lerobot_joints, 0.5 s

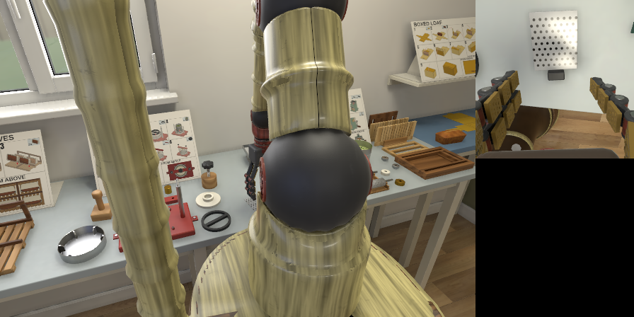R joints 11 35 32 88 -1 24 -25, 586 -109 90, 0 -1 -100, 25 -97 1, 88. Torso joints 415. Base. Camera -240 148 690, 86 -17 -48, -22 -98 -4
{"j1.pos": 11.2, "j2.pos": 35.1, "j3.pos": 32.1, "j4.pos": 88.2, "j5.pos": -0.6, "j6.pos": 24.2, "j7.pos": -25.2, "grip.pos": 66, "t1.pos": 415.3, "forward.pos": 0.0, "left.pos": 0.0, "turn_left.pos": 0.0}

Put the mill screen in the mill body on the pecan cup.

{"j1.pos": 11.3, "j2.pos": 37.4, "j3.pos": 32.8, "j4.pos": 86.9, "j5.pos": 0.5, "j6.pos": 22.2, "j7.pos": -26.4, "grip.pos": 66, "t1.pos": 415.3, "forward.pos": 0.0, "left.pos": 0.0, "turn_left.pos": 0.0}
